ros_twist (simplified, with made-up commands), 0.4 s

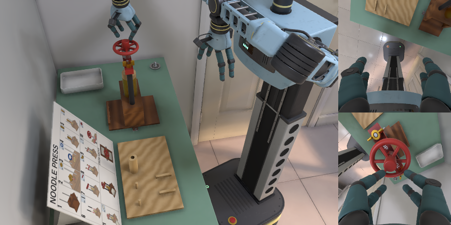R 460 -353 403, -11 -14 -98, 66 -75 3, 37, tips 18 -26 131, 19 27 131, -19 26 131, -19 -26 131. L 286 -13 412, 0 0 -100, 0 -100 0, 112, tips 19 66 131, 19 -66 131, -19 -66 131, -19 66 131. Base. Camera 866 692 1083, -35 -61 -71, -87 49 1

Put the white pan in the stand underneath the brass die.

right_twist: {linear: {x: 0.012, y: -0.185, z: -0.087}, angular: {x: -0.09, y: -0.19, z: 0.31}}
right_gripper: {position: 0.026}
right_thumb: {thumb_x: 0.000, thumb_y: 0.016, thumb_z: -0.003}
right_index: {index_x: 0.000, index_y: -0.017, index_z: -0.003}
right_middle: {middle_x: 0.000, middle_y: -0.019, middle_z: -0.003}
right_ring: {ring_x: 0.000, ring_y: 0.018, ring_z: -0.002}
left_twist: {linear: {x: 0.000, y: -0.001, z: 0.000}, angular: {x: 0.00, y: 0.00, z: 0.00}}
left_gripper: {position: 0.112}
left_thumb: {thumb_x: 0.000, thumb_y: 0.000, thumb_z: 0.000}
left_index: {index_x: 0.000, index_y: 0.000, index_z: 0.000}
left_middle: {middle_x: 0.000, middle_y: 0.000, middle_z: 0.000}
left_ring: {ring_x: 0.000, ring_y: 0.000, ring_z: 0.000}
cmd_vel: {linear: {x: 0.000, y: 0.000}, angular: {z: 0.000}}
